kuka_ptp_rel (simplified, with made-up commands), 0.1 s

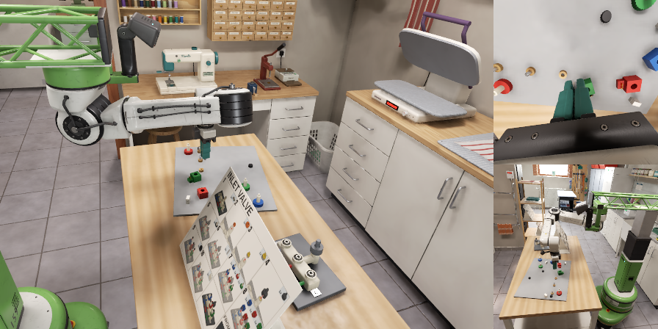R joints 18 98 -106 107 -87 72 78, 679 234 104, 0 0 -100, 16 -99 0, 7. Torso joints 465. Base. Camera 466 -865 769, 28 80 -53, 96 -29 7

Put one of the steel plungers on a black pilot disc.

PTP_REL {A1 3.58, A2 0.52, A3 0.09, A4 0.91, A5 0.26, A6 -0.14, A7 -2.78}
GRIP(0.4)
